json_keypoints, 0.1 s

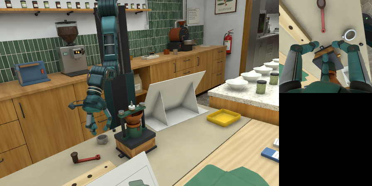R 515 -83 944, 1 0 -100, -90 44 -1, 42, tips 0 -29 153, 25 15 153, -25 14 153. Base. Camera 1244 65 1334, -95 6 -32, 9 99 -8
{"arm": {"points": [514.0, -83.1, 1064.5, 542.6, -96.9, 944.7, 487.2, -70.0, 944.2], "thumb": [0.0, -29.0, 152.6], "index": [25.4, 14.7, 152.7], "middle": [-25.0, 14.4, 152.6]}, "base": [0.0, 0.0, 0.000]}

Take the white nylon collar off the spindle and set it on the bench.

{"arm": {"points": [501.4, -57.7, 1113.7, 530.1, -68.5, 993.7, 472.5, -47.1, 993.8], "thumb": [0.0, -29.1, 152.6], "index": [25.4, 14.5, 152.5], "middle": [-25.3, 14.4, 152.6]}, "base": [0.2, 0.0, 0.000]}
